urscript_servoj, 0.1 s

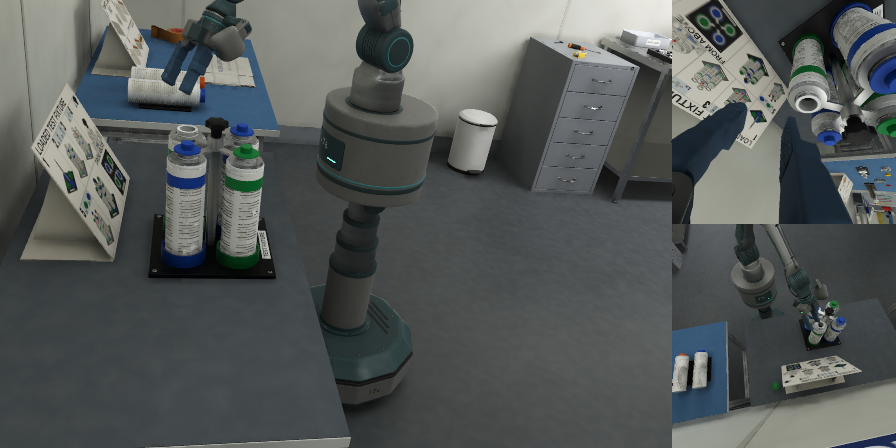R joints -10 23 107 24 21 -35, 650 142 1116, 47 23 -85, -42 91 1, 46. Torso joints 254. Base. Camera 1080 1515 1584, -48 -74 -48, -87 47 15
servoj([-0.1677, 0.3984, 1.8654, 0.4152, 0.3725, -0.6071])
rq_move(124)
set_torso([0.254])
set_base([0.000, 0.000, 0.0000])

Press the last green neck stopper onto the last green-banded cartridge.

servoj([-0.0734, 0.4332, 1.8435, 0.4730, 0.3731, -0.7084])
set_base([0.000, 0.000, -0.0001])
